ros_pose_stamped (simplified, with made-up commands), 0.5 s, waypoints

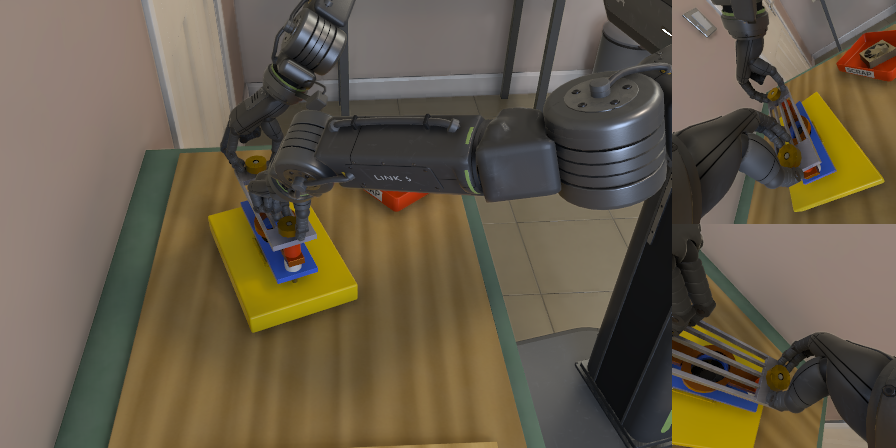R 628 -127 154, -1 0 -100, 99 -10 -1, 36, tips 12 15 105, 19 65 105, 5 64 105, -8 35 48, -18 35 43. L 607 23 155, 0 0 -100, -31 95 0, 38, tips 13 -15 105, 20 -65 105, 5 -65 105, -9 -35 48, -19 -35 44. Base. Camera 699 706 757, -16 -73 -66, -97 24 -3
right_pose: {position: {x: 0.6281, y: -0.1268, z: 0.1537}, orientation: {x: -0.743, y: -0.669, z: 0.004, w: 0.002}}
right_gripper: {position: 0.0363}
right_thumb: {thumb_x: 0.0118, thumb_y: 0.0152, thumb_z: 0.1045}
right_index: {index_x: 0.0193, index_y: 0.0645, index_z: 0.1051}
right_middle: {middle_x: 0.0045, middle_y: 0.0638, middle_z: 0.1053}
right_ring: {ring_x: -0.0082, ring_y: 0.0355, ring_z: 0.0476}
right_little: {little_x: -0.0185, little_y: 0.0347, little_z: 0.0432}
left_pose: {position: {x: 0.6071, y: 0.0228, z: 0.1553}, orientation: {x: -0.155, y: 0.988, z: 0.000, w: 0.002}}
left_gripper: {position: 0.0376}
left_thumb: {thumb_x: 0.0134, thumb_y: -0.0146, thumb_z: 0.1047}
left_index: {index_x: 0.0198, index_y: -0.0651, index_z: 0.1053}
left_middle: {middle_x: 0.0049, middle_y: -0.0646, middle_z: 0.1051}
left_ring: {ring_x: -0.0087, ring_y: -0.0346, ring_z: 0.0481}
left_little: {little_x: -0.0185, little_y: -0.0350, little_z: 0.0438}
base: {forward: 0.0000, left: 0.0000, turn_left: 0.000}

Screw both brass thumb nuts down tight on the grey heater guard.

right_pose: {position: {x: 0.6293, y: -0.1266, z: 0.1547}, orientation: {x: -0.353, y: -0.936, z: 0.000, w: -0.001}}
right_gripper: {position: 0.0344}
right_thumb: {thumb_x: 0.0125, thumb_y: 0.0190, thumb_z: 0.1045}
right_index: {index_x: 0.0202, index_y: 0.0621, index_z: 0.1051}
right_middle: {middle_x: 0.0055, middle_y: 0.0643, middle_z: 0.1053}
right_ring: {ring_x: -0.0082, ring_y: 0.0339, ring_z: 0.0546}
right_little: {little_x: -0.0179, little_y: 0.0329, little_z: 0.0503}
left_pose: {position: {x: 0.6076, y: 0.0230, z: 0.1545}, orientation: {x: -0.147, y: 0.989, z: 0.001, w: 0.002}}
left_gripper: {position: 0.0408}
left_thumb: {thumb_x: 0.0125, thumb_y: -0.0125, thumb_z: 0.1047}
left_index: {index_x: 0.0197, index_y: -0.0662, index_z: 0.1052}
left_middle: {middle_x: 0.0049, middle_y: -0.0658, middle_z: 0.1051}
left_ring: {ring_x: -0.0087, ring_y: -0.0342, ring_z: 0.0533}
left_little: {little_x: -0.0184, little_y: -0.0339, little_z: 0.0482}
